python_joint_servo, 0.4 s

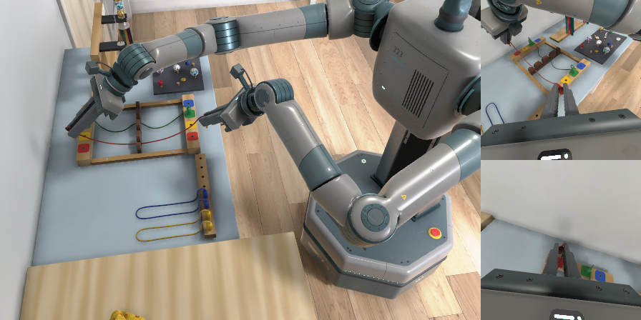R joints 78 31 -56 65 -141 70 37, 943 -355 866, 74 -13 -65, -18 -98 0, 12. L joints 78 8 -68 101 -120 69 28, 623 -215 866, 35 -65 -67, -88 -48 0, 13. Torso joints 480. Base. Camera 981 554 1723, -33 -54 -77, -86 51 1
right.servo_j([1.365, 0.543, -0.978, 1.137, -2.466, 1.219, 0.651])
right.gripper.move(0.012)
left.servo_j([1.370, 0.135, -1.189, 1.764, -2.095, 1.208, 0.485])
left.gripper.move(0.013)
torso.move(0.480)
base.move(0.000, 0.000, 0.000)

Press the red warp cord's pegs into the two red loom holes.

right.servo_j([1.315, 0.567, -0.983, 1.194, -2.488, 1.206, 0.690])
right.gripper.move(0.000)
left.servo_j([1.346, 0.074, -1.213, 1.613, -2.107, 1.138, 0.399])
left.gripper.move(0.000)
